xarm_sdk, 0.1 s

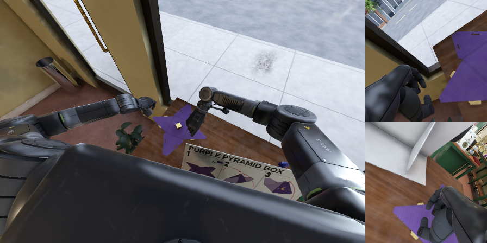R 345 18 41, 0 0 -100, -94 33 0, 9, tips 17 29 106, 18 63 107, 7 43 74, -10 40 66, -21 39 60. L 397 302 49, 1 0 -100, -99 16 -1, 8, tips 17 -30 106, 18 -63 108, 6 -44 74, -10 -40 66, -22 -39 60. Base. Head 15 61. Camera 55 19 664, 46 12 -88, 25 -97 0
right.set_servo_cartesian([345.0, 18.1, 40.8, -179.9, 0.3, -109.4])
right.set_gripper_position(78)
right.move_thumb(17.5, 29.2, 106.2)
right.move_index(18.1, 62.7, 107.5)
right.move_middle(6.5, 43.2, 74.0)
right.move_ring(-9.9, 40.3, 66.0)
right.move_little(-21.0, 38.9, 59.6)
left.set_servo_cartesian([397.5, 301.6, 49.4, -179.7, 0.0, -99.3])
left.set_gripper_position(73)
left.move_thumb(17.4, -30.4, 106.1)
left.move_index(18.0, -63.5, 107.6)
left.move_middle(6.1, -43.9, 73.7)
left.move_ring(-9.8, -39.8, 66.1)
left.move_little(-21.5, -39.1, 60.1)
base.move(0.0, 0.0, 0.0)
head.move(14.6, 61.3)

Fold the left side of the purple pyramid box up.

right.set_servo_cartesian([338.5, -21.2, 28.9, -180.4, 0.0, -102.4])
right.set_gripper_position(70)
right.move_thumb(17.5, 30.2, 105.2)
right.move_index(18.1, 61.7, 106.4)
right.move_middle(5.7, 43.5, 73.3)
right.move_ring(-9.9, 40.3, 65.0)
right.move_little(-21.1, 38.8, 59.1)
left.set_servo_cartesian([391.4, 301.6, 29.2, -179.3, 0.2, -98.8])
left.set_gripper_position(76)
left.move_thumb(17.5, -30.3, 106.2)
left.move_middle(6.1, -44.0, 73.8)
left.move_ring(-9.9, -39.7, 66.1)
left.move_little(-21.3, -39.1, 60.2)
base.move(-0.2, 0.1, 0.0)
